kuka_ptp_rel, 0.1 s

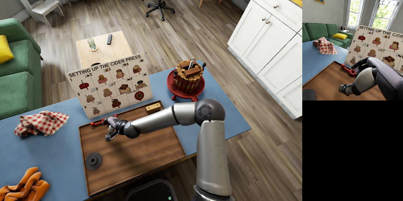R joints 112 28 49 113 28 27 -37, 495 81 150, -3 61 -79, 100 6 1, 35, tips 13 6 105, 13 72 106, 5 36 63, -8 34 55. Torso joints 730. Base. Camera 202 -45 850, 46 -17 -87, -34 -94 0

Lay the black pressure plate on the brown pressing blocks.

PTP_REL {A1 -2.01, A2 -2.85, A3 0.88, A4 -0.02, A5 -0.91, A6 2.93, A7 1.21}
GRIP(35.7)
